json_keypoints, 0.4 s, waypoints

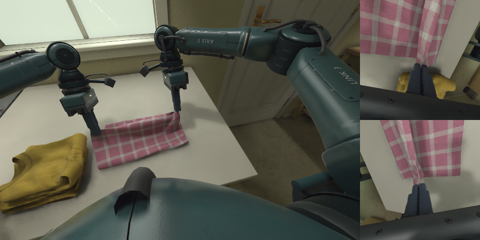R 451 -94 897, -36 -3 -93, 93 8 -36, 1. L 420 173 887, -42 -3 -91, -90 -7 42, 2. Base. Head -14 48. Camera 106 -19 1229, 64 -16 -75, -24 -97 0
{"right": {"points": [493.7, -90.4, 1009.4, 441.1, -94.5, 901.2, 461.0, -92.8, 893.5]}, "left": {"points": [469.8, 177.3, 996.1, 409.4, 172.4, 891.9, 429.7, 174.1, 882.5]}, "base": [0.0, 0.0, 0.000], "head": [-0.241, 0.846]}

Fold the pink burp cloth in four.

{"right": {"points": [533.7, -85.5, 975.4, 475.9, -90.4, 870.0, 494.1, -88.9, 861.8]}, "left": {"points": [508.0, 182.5, 964.8, 440.5, 177.5, 865.2, 457.9, 178.9, 855.4]}, "base": [-0.1, 0.0, 0.000]}
